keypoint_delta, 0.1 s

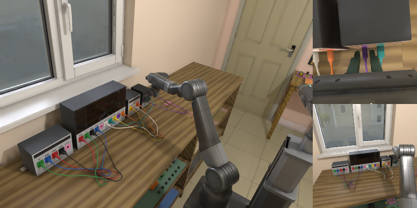R 21 780 1331, -35 91 24, 56 0 83, 21. Base. Camera 851, 6 52 85, 99 -11 0

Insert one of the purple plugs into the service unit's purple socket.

R502498499497500495502500504 B500500500
